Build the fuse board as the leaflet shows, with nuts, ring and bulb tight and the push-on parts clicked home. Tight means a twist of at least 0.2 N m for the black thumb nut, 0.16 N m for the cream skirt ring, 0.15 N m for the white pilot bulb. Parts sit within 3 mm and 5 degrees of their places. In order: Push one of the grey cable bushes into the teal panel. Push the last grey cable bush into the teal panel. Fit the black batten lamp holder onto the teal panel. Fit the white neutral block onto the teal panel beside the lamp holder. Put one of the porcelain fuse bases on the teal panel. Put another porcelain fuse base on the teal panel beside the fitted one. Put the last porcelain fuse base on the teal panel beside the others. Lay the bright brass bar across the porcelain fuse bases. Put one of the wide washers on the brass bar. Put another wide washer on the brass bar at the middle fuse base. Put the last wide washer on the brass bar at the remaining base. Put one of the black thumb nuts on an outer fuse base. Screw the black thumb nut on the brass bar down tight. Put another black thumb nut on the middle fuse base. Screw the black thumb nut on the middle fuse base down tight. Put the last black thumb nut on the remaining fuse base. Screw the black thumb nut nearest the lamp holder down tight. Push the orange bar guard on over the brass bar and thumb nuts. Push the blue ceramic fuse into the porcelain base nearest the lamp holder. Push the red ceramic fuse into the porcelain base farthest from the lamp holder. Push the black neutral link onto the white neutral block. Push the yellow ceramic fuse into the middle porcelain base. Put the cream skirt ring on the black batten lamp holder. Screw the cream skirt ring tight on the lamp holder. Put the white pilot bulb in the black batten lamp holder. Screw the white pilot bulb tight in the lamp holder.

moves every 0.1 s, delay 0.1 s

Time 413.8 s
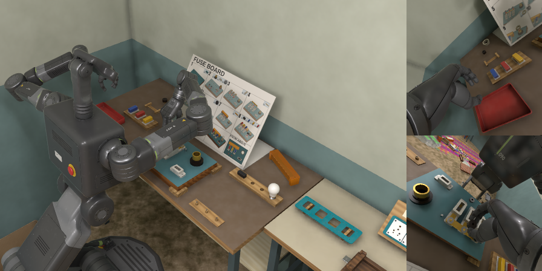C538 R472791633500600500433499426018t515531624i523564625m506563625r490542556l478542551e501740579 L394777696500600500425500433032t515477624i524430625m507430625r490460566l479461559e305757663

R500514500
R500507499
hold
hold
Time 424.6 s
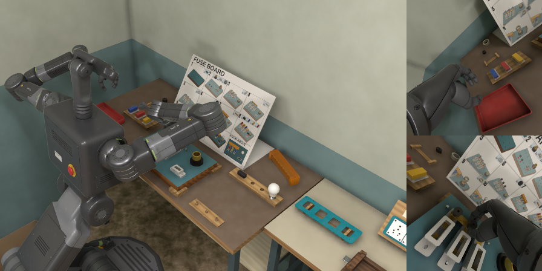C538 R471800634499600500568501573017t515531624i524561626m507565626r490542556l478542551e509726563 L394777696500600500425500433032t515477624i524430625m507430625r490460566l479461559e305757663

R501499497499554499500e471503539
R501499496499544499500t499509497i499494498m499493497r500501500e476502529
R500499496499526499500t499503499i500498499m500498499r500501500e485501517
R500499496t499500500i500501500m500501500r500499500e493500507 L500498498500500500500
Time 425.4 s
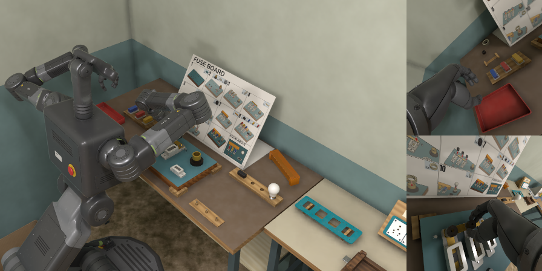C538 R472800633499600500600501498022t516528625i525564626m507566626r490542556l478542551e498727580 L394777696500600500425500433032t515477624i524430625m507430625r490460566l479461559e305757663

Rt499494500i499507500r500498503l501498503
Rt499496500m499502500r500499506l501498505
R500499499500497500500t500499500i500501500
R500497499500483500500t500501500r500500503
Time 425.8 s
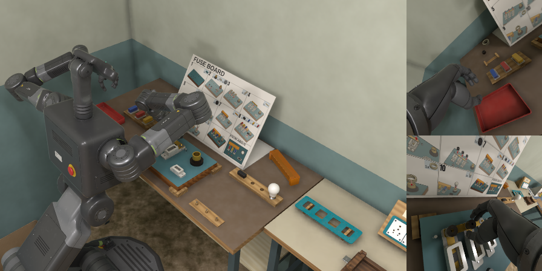C538 R471800633500600500600500498033t515523625i523571626m507571626r490540560l479539554e497727580 L394777696500600500425500433032t515477624i524430625m507430625r490460566l479461559e305757663

R500495499500467500500r500500502l500500502
R501496499501453500500r500500502e521488470
R501498498501445500500r500500502l500500502e526491461
R501499498500441500500r500500502 Le499499499
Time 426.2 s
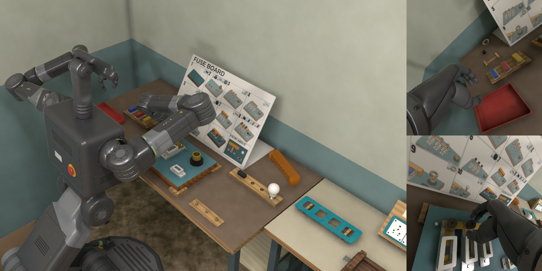C538 R471800634500600500592500538032t515524625i524570626m506571626r490540563l478539557e503724573 L394777696500600500425500433032t515477624i524430625m507430625r490460566l479461559e305757663

R500499498500441500500m500499500r500500502l501500502
R500499498501444500500e521500456
R500500498501447501500
R501499499501455501500e505490476
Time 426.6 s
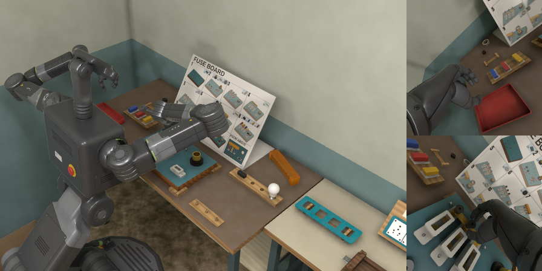C538 R471800633500600499535501594030t515525625i524570626m506570626r490540566l479539559e513723555 L394777696500600500425500433032t515477624i524430625m507430625r490460566l479461559e305756663

R502499500501465501500
R501499500500471501500
R501498500500473501500
R501498500501473500500e503507497
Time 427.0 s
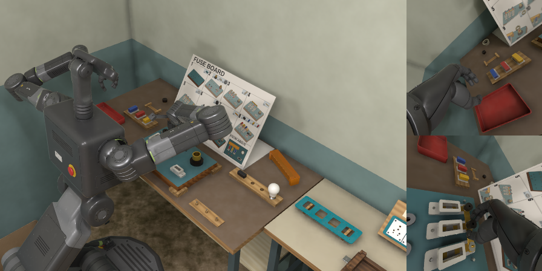C538 R471800633500600499480501598031t515524625i524570626m506570626r490540566l479539560e514719548 L394777696500600500425500433032t515477624i524430625m507430625r490460566l479461559e305757663

R501499499501471500500
R501500499501469500500
R501500499500469500500
R501499499500465500500e502532512
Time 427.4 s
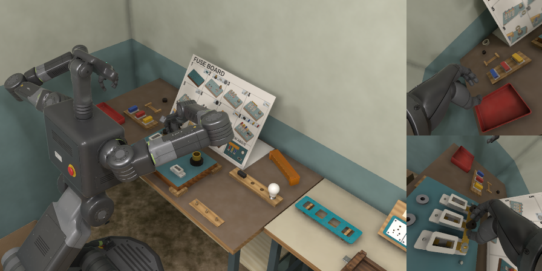C538 R472799633500600500444500583031t515524625i524570626m506570626r490540566l479539560e516727547 L394777696500600500425500433032t515477624i524430625m507430625r490460566l479461559e305757663

R500499499500457500500
R500500500500448500500
R500500500500443500500e483521543
R500500500500440500500
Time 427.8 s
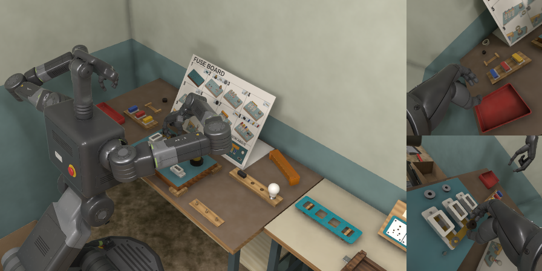C538 R472799633500600500407500537031t515524625i524570626m506570626r490540566l479539560e516741554 L394777696500600500425500433032t515477624i524430625m507430625r490460566l479461559e305757663

R500501500500440500500e471506550
R499503499500441499500
R500502499500447499500e469498541
R500500498500457499500t500504500i500497500m500496500
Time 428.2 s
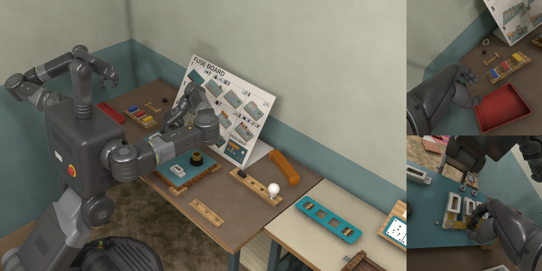C538 R472800634499600500406499465030t515524625i523569625m506570626r490540566l479539560e506745573 L394777696500600500426500433032t515477624i524430625m507430625r490460566l479461559e305757663

R501499498500476498500t500506500i500495500m500495500
R501500498500495498500t500506500i500494500m500495500
R501500499500517499500t500501500i500495500m500494500
R501500499500535500500i500495500m500494500e518501479
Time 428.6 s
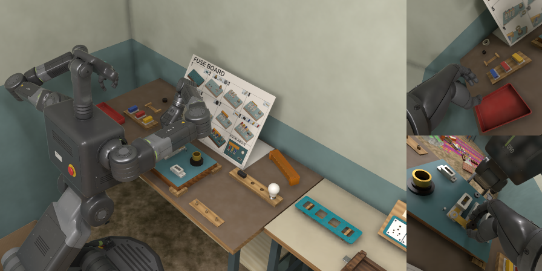C538 R472800634499600500433500426022t515528625i523564626m506565626r490540566l479539560e500744581 L394777696500600500425500433032t515477624i524430625m507430625r490460566l479461559e305757663

R501499498500549500500i500494500m500499500
R501499499500556499500t501507498i500498499m500497498e530497456
R501500499500560500500t501513497i499497498m500494497r500500498l500500498
R501499499501560500500t502517496i499495498m500491496r500500497l500500497e525488451
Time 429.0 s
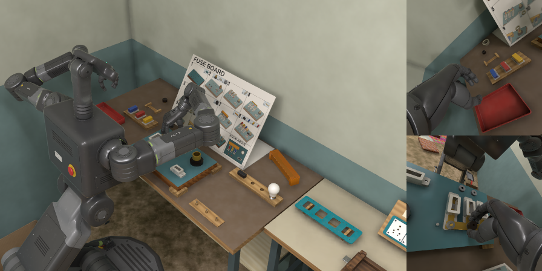C538 R472801633500600500402500478020t515528625i524561626m506564626r490540566l479539560e509744568 L394777696500600500425500433032t515477624i524430625m507430625r490460566l479461559e305757663

R501499499501558500500t502515496i499494498m500490496r500500497
R501499499501555500500i498493498r500500497l501501497e512473464
R500498499501546501500r500500497
R500498499501536501500t501513496r500500497l501501498e498462488
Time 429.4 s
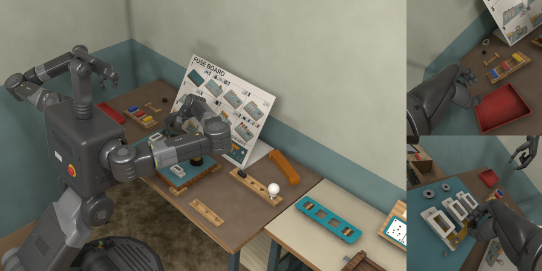C538 R472801634501600499417501556017t515531624i524562625m507564626r490540562l479539556e517738551 L394777696500600500425500433032t515477624i524430625m507430625r490460566l479461559e305757663

R501499499501531500500r500500497l500500498
R501499499501530499500e485450504
R501499498500528500500r500501497l500500498
R501499498500525500500e484466508
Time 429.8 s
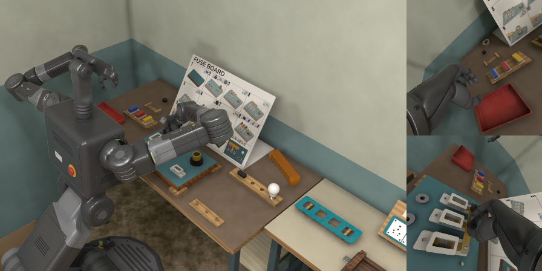C538 R471801634500600500448500585018t515531624i524562626m507564626r490540559l479540554e514721548 L394777696500600500425500433032t515477624i524430625m507430625r490460566l479461559e305757663

R501499498500523500500e495491503
R501499498500523500500r500501499l500501499e505512499
R501499498500523500500e511524497
R501499498500529499500e510529503 Le499499499
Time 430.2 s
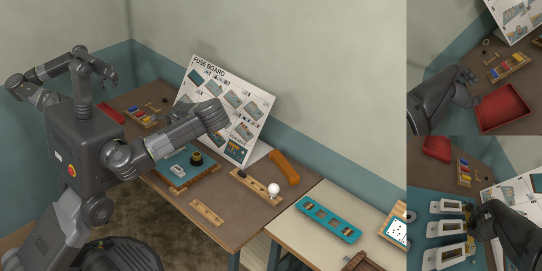C538 R471801634499600500480500598018t515531624i524562626m507564626r490541557l479540552e512715550 L394777696500600500425500433032t515477624i524430625m507430625r490460566l479461559e305757663

R501499498500541499500i499492497r499501499l500501499
R501499498500551499500
R501499498500557499500e482502542
R501499498500559499500
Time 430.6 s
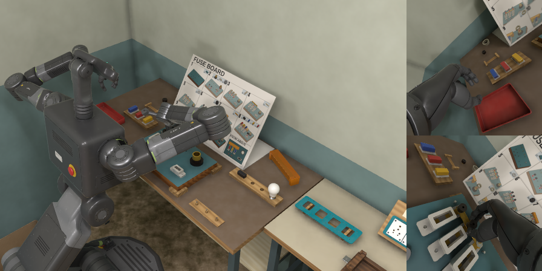C538 R471801634499600500537500593017t516531624i525562625m507564626r490543556l478542551e513724555 L394777696500600500425500433032t515477624i524430625m507430625r490460566l479461559e305756663

R501499498499561499500e470502550
R501499498499558500500
R500499498499551500500e472502536
R500499498499540499500t499509498i499495499m499494498
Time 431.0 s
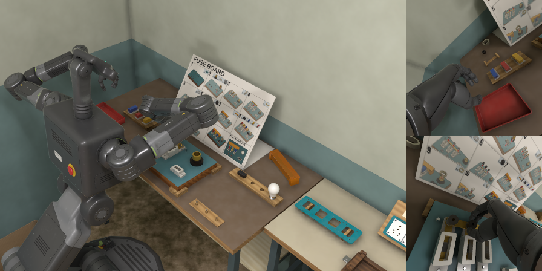C538 R471801634499600501594501534017t517531624i525562625m507563626r490543556l478542551e503726573 L394777696500600500426500433032t515477624i524430625m507430625r490460566l479461559e304756663

R500498497500522499500t500502500i500499500m500499500
R500498497500502500500t500499500i500501500m500501500
R500497497500481500500i500502500m500502500
R500496498500463500500t500499500i500502500m500502500e515488479
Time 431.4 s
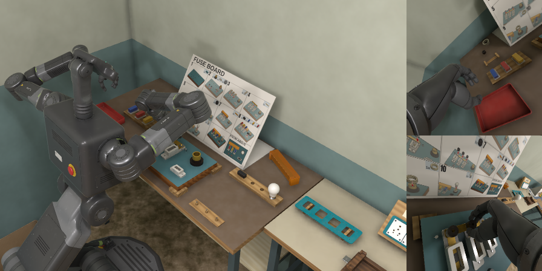C538 R471801634500600500600500500020t517529625i525563626m506564626r490543556l478542551e498726580 L394777696500600500425500433032t515477624i524430625m507430625r490460566l479461559e305756663

R501496498500449500500t500498500i500502500m500503500e522488468
R500497499500442500500t499494500i499505500m500505500r500499502l500499501e527492459
R500498499500439500500t498494499m500504499r501497503l501497503
R500498499501440500500t498497500r500498506l500499504e526499452
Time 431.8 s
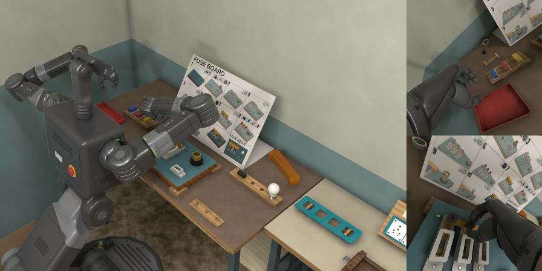C538 R472800633500600499581501559026t517526625i525567626m506568626r490542556l478542551e506723568 L394777696500600500425500433032t515477624i524430625m507430625r490460566l479461559e305757663

R500500498501443501500r500499504l500499503
R499499498501446501500r500500503l501499505e512495465
R500498499501455500500r500500502e503485479
R500498500502465500500r500500502l501500504
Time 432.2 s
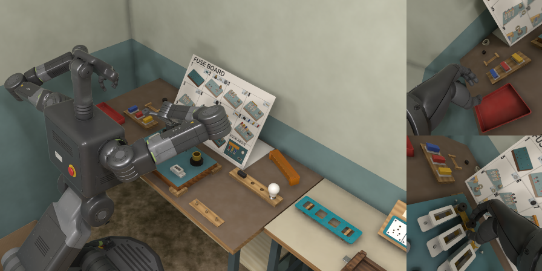C538 R472800633500600498514502599031t515524625i524570626m506570625r490540562l478539556e514722551 L394777696500600500425500433032t515477624i524430625m507430625r490460566l479461559e305756663

R500499500501471501500i499500500r500500502l500500502
R501498500501473501500t500501500r500500502
R502498500501472500500r500500502e510522492
R501499499501469500500
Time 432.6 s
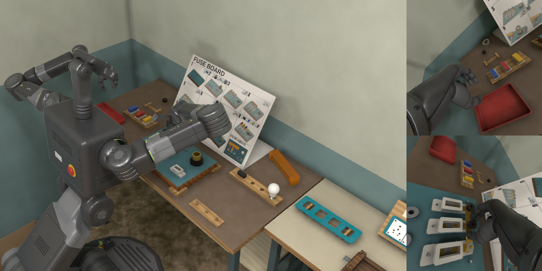C538 R472800633500600499470501595032t515523625i524570626m506570625r490540565l479539560e513718548 L394777696500600500426500433032t515477624i524430625m507430625r490460566l479461559e304756662

R500499499501467501500
R500499499501467501500
R500499499500462500500
R500499500500454499500
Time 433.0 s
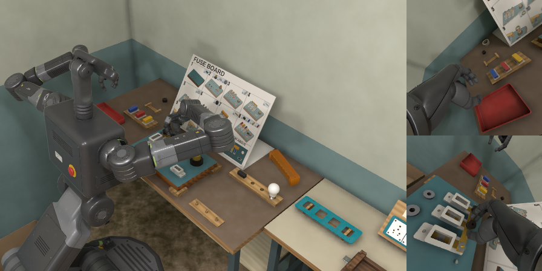C538 R472800633500600500432500573031t515524625i523570626m506570625r490540566l479539560e517734547 L394777696500600500425500433032t515477624i524430625m507430625r490460566l479461559e305756663

R500499500500448500500e488522536
R500500500500443500500
R500501500500440500500e474509550
R500502499500439500500
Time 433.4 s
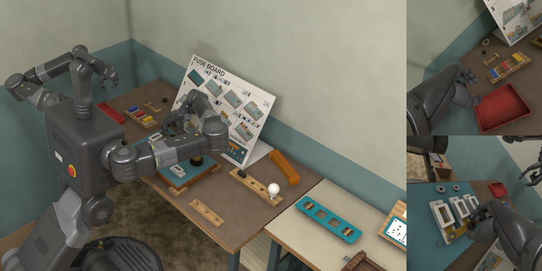C538 R472800634500600500401500512031t515524625i523570626m506570625r490540566l479539560e514744560 L394777696500600500425500433032t515477624i524430625m507430625r490460566l479461559e305757663

R500502499500443499500e468500545
R500502499500450499500i501501500
R500500499500463498500t500506500i501495500m500495500
R501500498500481498500
